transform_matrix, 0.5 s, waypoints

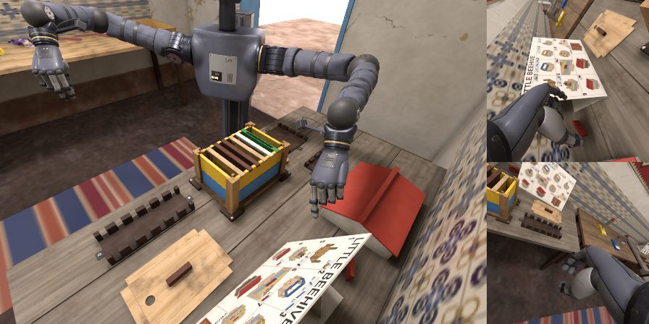R 522 -378 298, 0 -1 -100, 82 57 -1, 22, tips 15 29 124, 24 65 126, 6 66 126, -10 40 66, -21 39 60. L 634 444 185, 12 30 -95, -93 37 0, 59, tips 15 3 125, 15 -97 125, 6 -43 74, -10 -40 66, -21 -39 59. Base. Camera 1033 317 635, -72 -16 -67, -25 97 4
right matrix: -0.573 0.820 -0.004 0.522 0.820 0.573 -0.006 -0.378 -0.003 -0.006 -1.000 0.298; gripper: 0.022; thumb: 0.015 0.029 0.124; index: 0.024 0.065 0.126; middle: 0.006 0.066 0.126; ring: -0.010 0.040 0.066; little: -0.021 0.039 0.060
left matrix: -0.348 -0.929 0.124 0.634 -0.880 0.369 0.298 0.444 -0.323 -0.005 -0.946 0.185; gripper: 0.059; thumb: 0.015 0.003 0.125; index: 0.015 -0.097 0.125; middle: 0.006 -0.043 0.074; ring: -0.010 -0.040 0.066; little: -0.021 -0.039 0.059
base: 0.000 0.000 0.000

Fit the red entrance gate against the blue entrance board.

right matrix: -0.572 0.820 -0.003 0.520 0.820 0.572 -0.004 -0.381 -0.002 -0.005 -1.000 0.297; gripper: 0.021; thumb: 0.015 0.028 0.124; little: -0.021 0.039 0.059
left matrix: -0.348 -0.929 0.123 0.634 -0.879 0.369 0.300 0.441 -0.324 -0.004 -0.946 0.185; index: 0.016 -0.097 0.125
base: 0.000 0.000 0.050
